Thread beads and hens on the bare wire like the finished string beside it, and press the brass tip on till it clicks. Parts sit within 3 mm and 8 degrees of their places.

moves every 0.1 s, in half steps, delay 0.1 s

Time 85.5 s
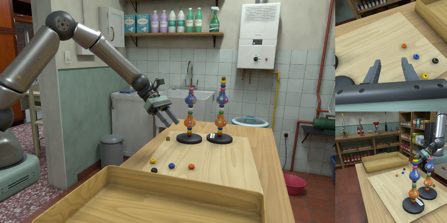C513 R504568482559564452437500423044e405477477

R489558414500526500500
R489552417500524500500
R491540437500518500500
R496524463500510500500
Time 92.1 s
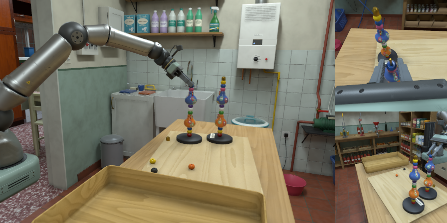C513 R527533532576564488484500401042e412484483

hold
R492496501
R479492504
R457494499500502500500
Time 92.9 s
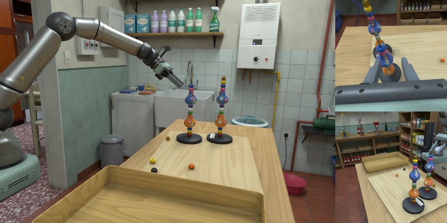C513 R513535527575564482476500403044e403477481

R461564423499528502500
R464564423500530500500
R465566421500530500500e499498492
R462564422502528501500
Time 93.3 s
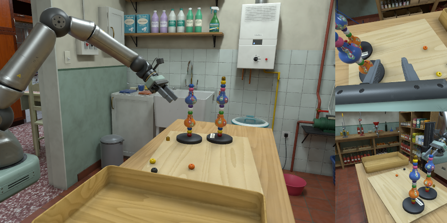C513 R504549510569564466456500410044e398474480

R462564422500528503500
R461564423499528502500
R462566422499530502500
R462564422500530500500
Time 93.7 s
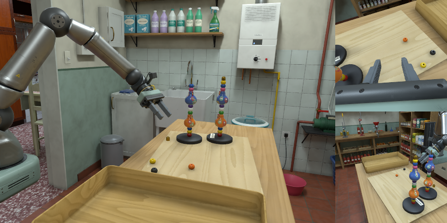C513 R496563493560564452438500422044e399474479

R463566425500528500500
R462564426499528502500
R463562427499528502500
R469550440500522500500
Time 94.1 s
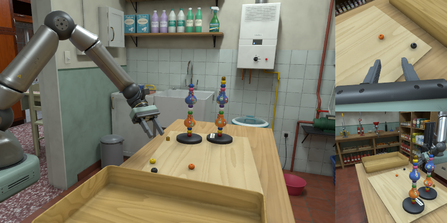C513 R489576478550564442424500435044e402476480

R480536458500516500500
R487520477500510500500
R495508491
hold
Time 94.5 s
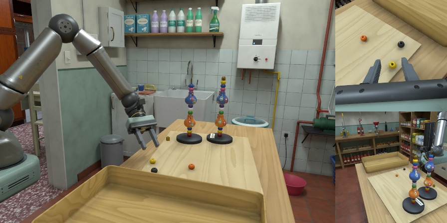C513 R484584468542564436416500446044e405478481

hold
hold
R502512497
R506526492
R511542486
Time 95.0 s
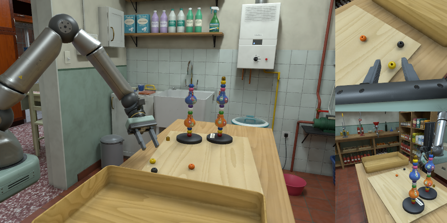C513 R484585467542564436416500446044e406479481

R512550482
R508542486
R504526495e517514501
R500512500
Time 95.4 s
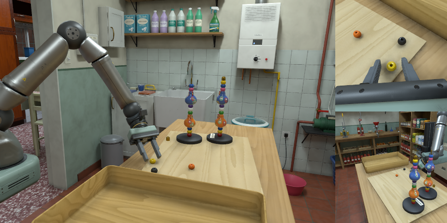C513 R486595464541564435416500446044e411484484

hold
hold
R500500500500500500460
R500500500500500500460
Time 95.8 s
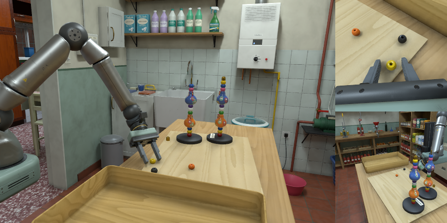C513 R486596464542564436416500446044e412485483

R500500500500500500473
hold
R500498500
R500482500
R502464501
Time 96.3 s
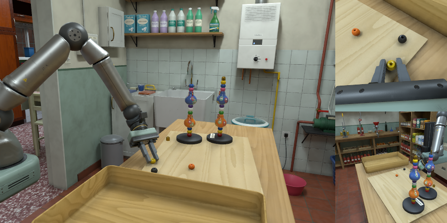C513 R486596464542564436416500446022e412485483

R507438513500494500500
R518416529500488500500
R527410547500484500500
R535416559500478500500
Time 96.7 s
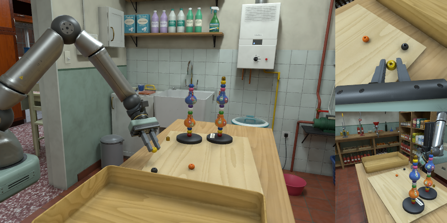C513 R488583467544564438418500442022e406478480

R539418564500476500500
R537416563500476500500
R539418564500474500500
R540420565500474500500
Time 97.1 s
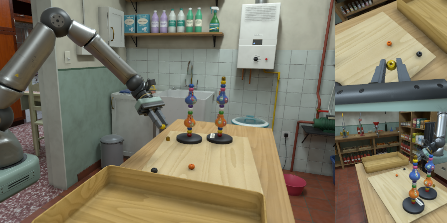C513 R496564481554565446430500429022e400473477

R541422568500474500500
R541422568500476497500
R541422568500476497500
R542424569500476500500
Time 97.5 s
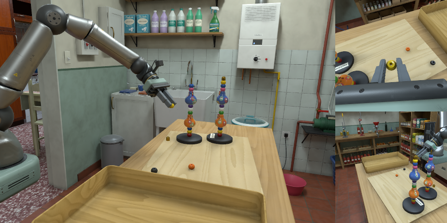C513 R504547495564564457445500417022e397472477

R545426572500474500500
R545428572501474498500e523514500
R547432573501474498500
R548432571500476500500
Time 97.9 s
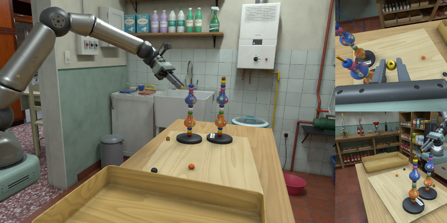C513 R514530511570564470461500408022e401474477

R546434574500476500500
R544440570501476498500
R535454553501482498500
R521472535501488498500
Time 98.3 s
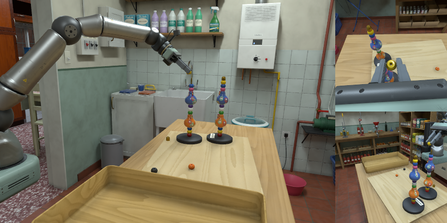C513 R524516527574565484479500402022e409481481

R510486516
hold
hold
hold
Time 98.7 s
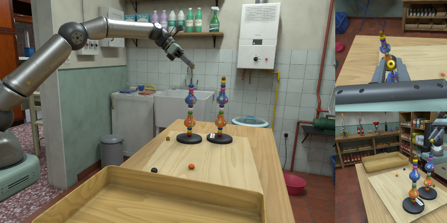C513 R527512532576564488484501401022e412485483

R499516502
R499534502
R500542500
R500544500
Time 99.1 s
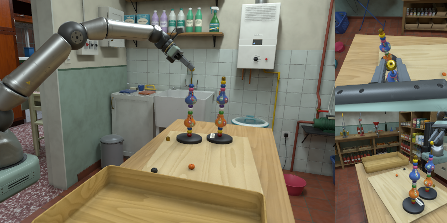C513 R527516532576564488484501401022e411484483

R500538500
R500530500
R500524500
R500522500
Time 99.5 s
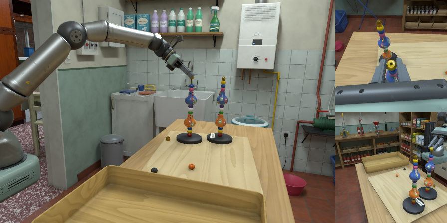C513 R527524532576564488484501401022e411484483

R500520500
R501516498
R500510500
R500504500
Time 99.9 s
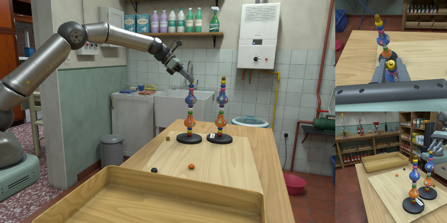C513 R527528532576564488484501401022e411484484

hold
hold
R500500500500500500522
hold
hold
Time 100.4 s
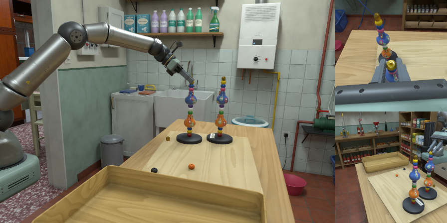C513 R527529532576564488484501401030e411484484

hold
R497500500
R486496502
R471492505
R448500507500502500500
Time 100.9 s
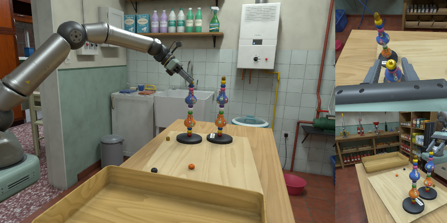C513 R526528532576564488484500401044e410483483

R434516509500504500500
R441546504499508502500
R456576498499512502497
R467594497500514500500e499506517
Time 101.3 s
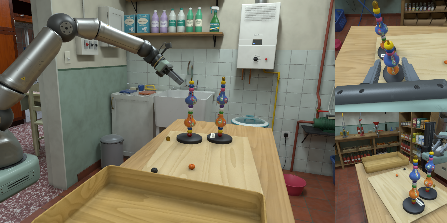C513 R513533533575564485481500402044e402478483

R470596496500512500500
R472596493500512500500
R471596495500514500500
R470594496500514500500
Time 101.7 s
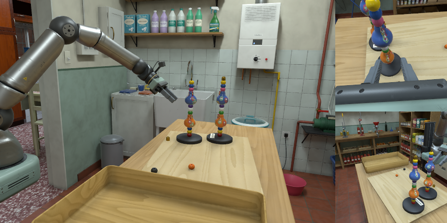C513 R506554532574564478471500404041e403480488

R472594496499512502497
R471592495499512502500
R474584494500512500500
R480562497500510500500
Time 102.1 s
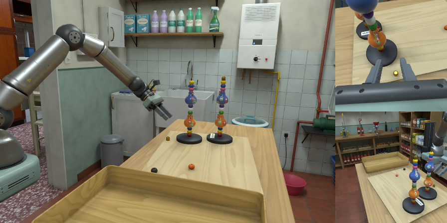C513 R500574531571564471462500408038e404486496

R488540498
R494520498500502500500
hold
hold
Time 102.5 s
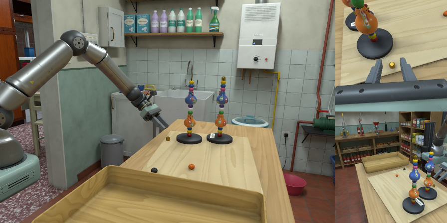C513 R497584531570564467458500409038e406490500

hold
R506510499
R511524496
R517542491
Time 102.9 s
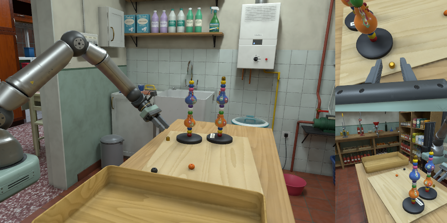C513 R498586530569564467457500410038e406490501

R520550491e528532507
R515544494
R505528497
R500512500
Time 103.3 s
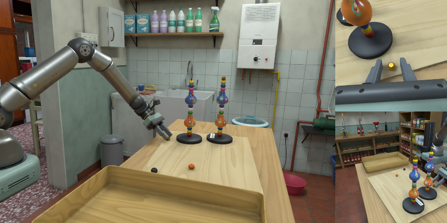C513 R501595529569564467457500410038e411496502

hold
hold
R500500500500500500462
hold
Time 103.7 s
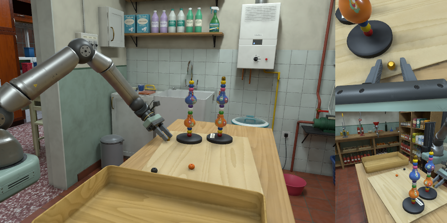C513 R501596529569564467457500410036e411497503

hold
hold
R500496500
R500482500
R500464500
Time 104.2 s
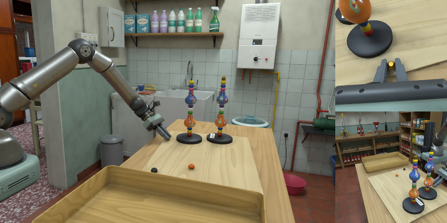C513 R501596529569564467457500410017e411497503

R503436500500498500500
R506410502500496500500
R510396503500494500500
R513394506500490500500
